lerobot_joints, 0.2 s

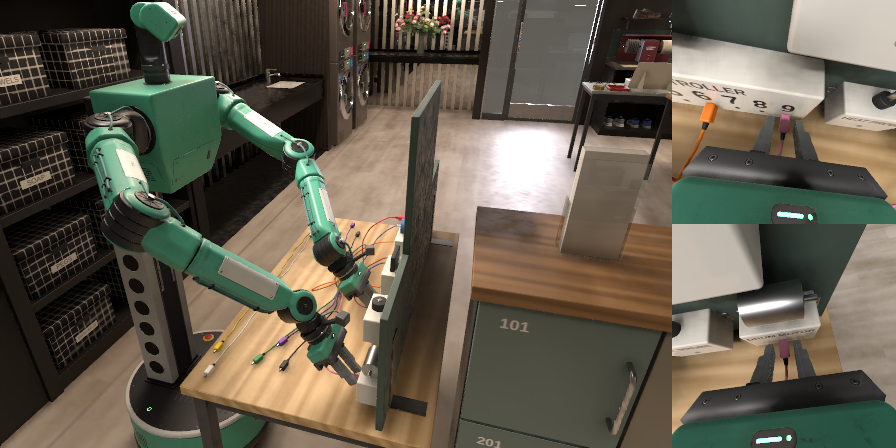R joints 80 46 -120 72 -129 22 -118, 763 -411 887, 62 2 -78, 2 -100 0, 28. L joints 70 -14 -110 41 41 -51 83, 761 -149 888, 66 -1 -75, -2 -100 -1, 28. Torso joints 779. Base. Camera 954 -1148 1649, -27 85 -45, 96 29 -1
{"right_j1.pos": 80.1, "right_j2.pos": 45.7, "right_j3.pos": -120.3, "right_j4.pos": 71.8, "right_j5.pos": -128.9, "right_j6.pos": 22.3, "right_j7.pos": -117.7, "right_grip.pos": 25, "left_j1.pos": 69.9, "left_j2.pos": -14.2, "left_j3.pos": -110.2, "left_j4.pos": 40.8, "left_j5.pos": 41.4, "left_j6.pos": -51.2, "left_j7.pos": 83.4, "left_grip.pos": 25, "t1.pos": 778.5, "forward.pos": 0.0, "left.pos": 0.0, "turn_left.pos": 0.0}

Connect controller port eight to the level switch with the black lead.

{"right_j1.pos": 80.8, "right_j2.pos": 47.5, "right_j3.pos": -119.7, "right_j4.pos": 75.0, "right_j5.pos": -130.8, "right_j6.pos": 23.9, "right_j7.pos": -116.5, "right_grip.pos": 25, "left_j1.pos": 71.4, "left_j2.pos": -12.3, "left_j3.pos": -110.0, "left_j4.pos": 46.6, "left_j5.pos": 40.4, "left_j6.pos": -54.1, "left_j7.pos": 85.9, "left_grip.pos": 25, "t1.pos": 778.7, "forward.pos": 0.1, "left.pos": 0.0, "turn_left.pos": 0.0}
